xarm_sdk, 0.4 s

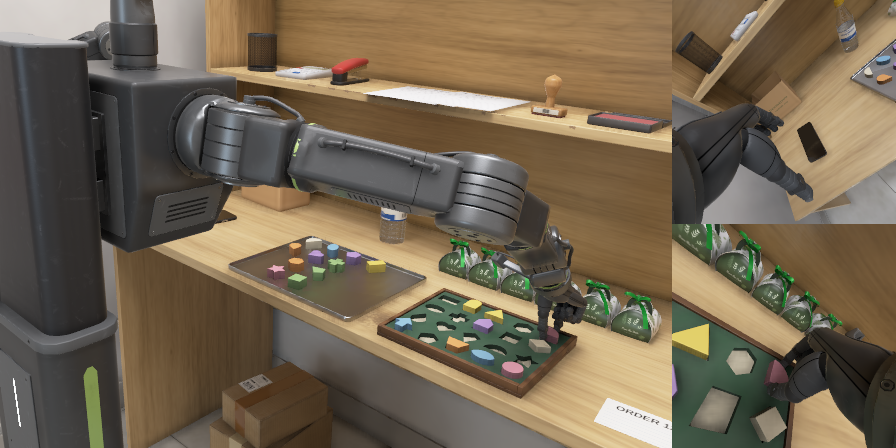R 549 -478 30, 0 1 -100, 98 -20 0, 15, tips 12 19 105, 12 56 106, 6 37 54, -8 35 49, -18 34 45. L 361 413 282, 0 0 -100, -100 0 0, 81, tips 13 10 103, 18 -89 104, 3 -90 105, -11 -90 102, -24 -88 86. Base. Camera -454 -818 552, 72 61 -33, 66 -75 5
right.set_servo_cartesian([548.6, -478.4, 30.4, -180.0, -0.5, 78.5])
right.set_gripper_position(154)
right.move_thumb(12.2, 19.1, 105.0)
right.move_index(12.2, 55.8, 106.4)
right.move_middle(5.7, 36.8, 54.5)
right.move_ring(-8.0, 35.4, 49.0)
right.move_little(-18.2, 34.4, 44.6)
left.set_servo_cartesian([360.7, 413.2, 281.6, 179.9, 0.0, -90.0])
left.set_gripper_position(850)
left.move_thumb(12.7, 10.4, 103.3)
left.move_index(17.7, -89.0, 104.3)
left.move_middle(3.4, -89.5, 105.2)
left.move_ring(-10.5, -90.1, 102.1)
left.move_little(-23.6, -87.9, 85.7)
base.move(0.0, 0.0, 0.0)

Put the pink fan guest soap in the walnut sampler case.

right.set_servo_cartesian([548.4, -478.7, 29.8, -180.0, -0.5, 78.5])
right.set_gripper_position(201)
right.move_thumb(12.1, 16.0, 105.1)
right.move_index(12.2, 58.4, 105.4)
right.move_middle(5.6, 36.9, 54.5)
right.move_ring(-8.1, 34.7, 49.7)
right.move_little(-18.0, 34.4, 44.5)
left.set_servo_cartesian([360.7, 413.3, 281.6, 179.9, -0.1, -90.0])
base.move(-0.1, -0.1, 0.0)
